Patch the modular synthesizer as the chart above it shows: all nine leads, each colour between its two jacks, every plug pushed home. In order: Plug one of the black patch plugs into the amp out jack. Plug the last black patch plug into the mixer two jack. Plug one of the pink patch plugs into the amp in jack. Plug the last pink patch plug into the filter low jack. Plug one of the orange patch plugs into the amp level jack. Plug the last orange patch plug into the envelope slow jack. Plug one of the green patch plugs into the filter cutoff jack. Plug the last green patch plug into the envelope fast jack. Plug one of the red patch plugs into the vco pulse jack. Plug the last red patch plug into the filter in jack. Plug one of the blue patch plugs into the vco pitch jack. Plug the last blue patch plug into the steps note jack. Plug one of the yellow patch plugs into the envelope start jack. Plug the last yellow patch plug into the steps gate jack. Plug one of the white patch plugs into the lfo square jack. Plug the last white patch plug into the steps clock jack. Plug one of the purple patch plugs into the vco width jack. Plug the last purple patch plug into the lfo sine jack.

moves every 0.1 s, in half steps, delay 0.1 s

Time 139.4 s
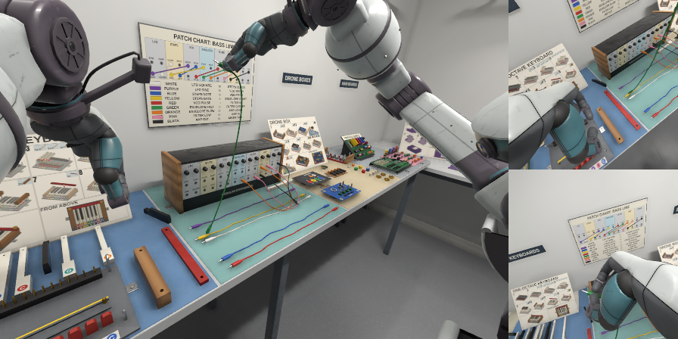C521 R484495393432571481474501596000t525545633i527568635m509556578e616501436 L449551337525596491550480416009t524462633i526421635m509445593e458539214

hold
hold
hold
hold
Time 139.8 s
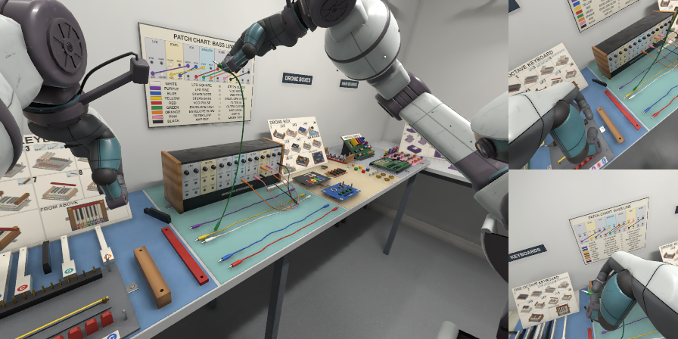C521 R483495392432571481473501596000t525545633i527568635m509556578e616502436 L449551336525596492550480416009t524462633i526421635m509445593e458539214

R500500502
hold
hold
R502500500
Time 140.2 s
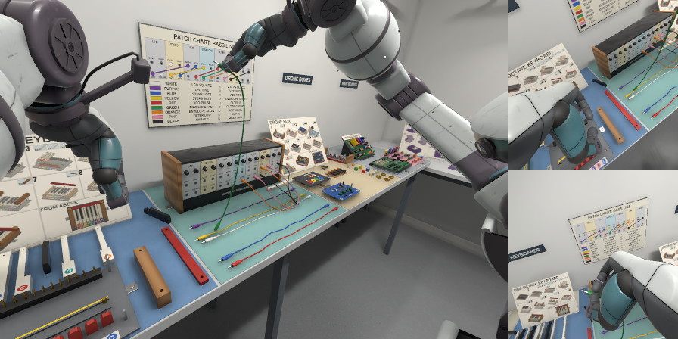C521 R483495393432571481473501596000t525545633i527568635m509556578e616502436 L449551337525596491550480416009t524462633i526421635m509445593e458539214

hold
hold
hold
R525504517e529504510
R552508535e559514522
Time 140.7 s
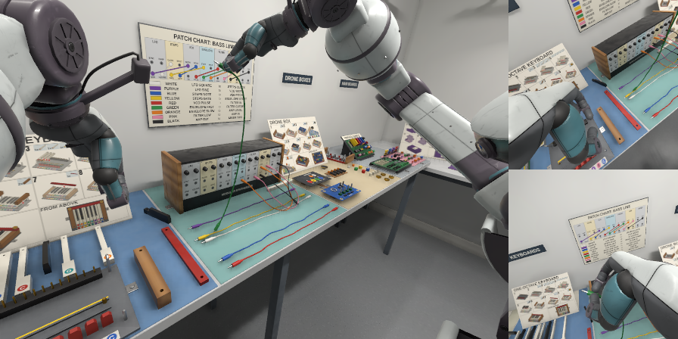C521 R484495393432571481473501596000t525545633i527568635m509556578e616502436 L449551337525596491550480416009t524462633i526421635m509445593e458539214

R567512550e574522528
R565516554498502500500t500504499e572526526
R562530556500506498500
R560546560502510496500
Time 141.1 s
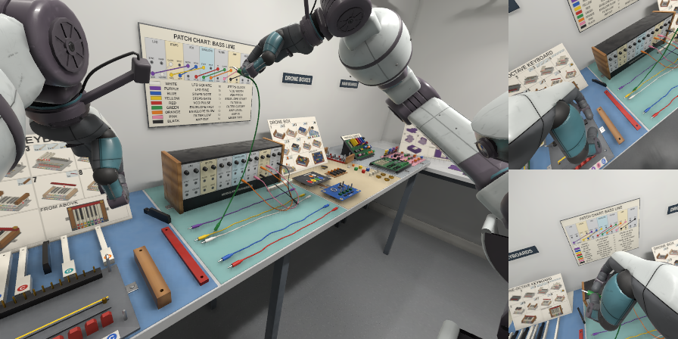C521 R495497401432571481474501596000t525545633i527568635m509556578e629506441 L449551337525596492550480416009t524462633i526421635m509445593e458539214

R560562562504512494500
R562570566506516494500e569532516
R564576566506520492500e567528512
R564580568506524492500t500505498i501494497e563530510
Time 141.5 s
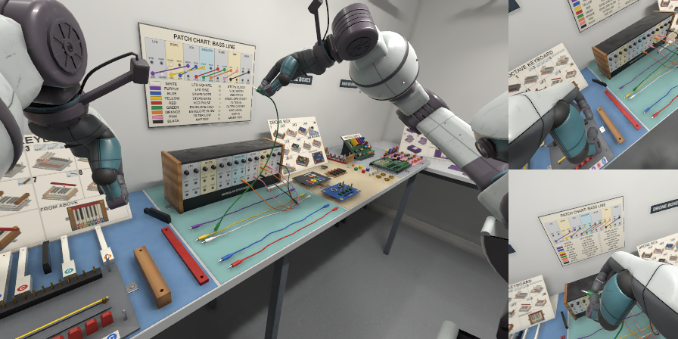C521 R508509415433573488482499598000t525545633i527568635m509556578e644514446 L449551336525596492550480416009t524462633i526421635m509445593e458539214

R560586570505526490500t500506497i501493496e551530507
R559590573507530488500t501507497i502492495e545530507
R559594575507532486500t501508496e534530506
R559598577507536484500t501509496i502490494e528528506
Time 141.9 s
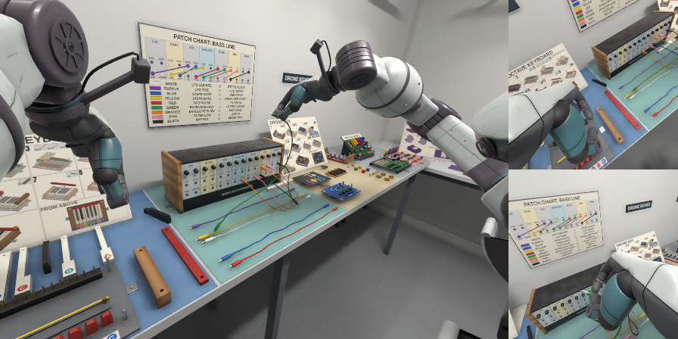C521 R521527430436577504500496600000t525545633i527568635m509556578e656520447 L449551337525596492550480416009t524462633i526421635m509445593e458539214

R557600575505538482500t501510496e514524505
R550602571505542482500e496524506
R530606560505546480500e454520507
R507612546505552476500e420486503
